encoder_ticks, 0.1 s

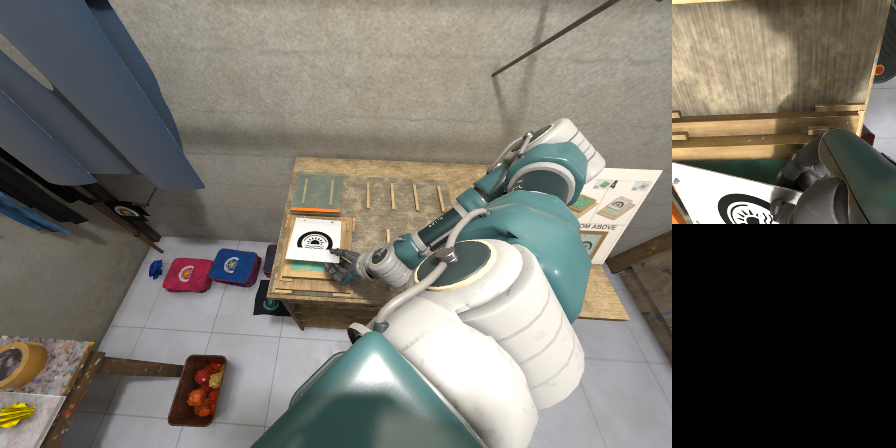R joints 35 80 -102 128 -22 -40 -71, 343 -251 91, 96 12 -27, -28 14 -95, 0, tips 14 41 123, 20 54 123, 3 52 126, -13 58 121, -27 51 110. Torso joints 827. Base. Head -41 57. Camera 103 -51 735, 41 -35 -84, -66 -75 0
2445,2953,889,3505,1799,1587,1239,0,14,41,123,20,54,123,3,52,126,-13,58,121,-27,51,110,827,0,0,2048,1579,2699

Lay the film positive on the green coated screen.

2462,2954,885,3512,1857,1583,1188,0,13,56,117,20,48,121,4,43,122,-13,58,121,-27,52,110,827,0,0,2048,1579,2699
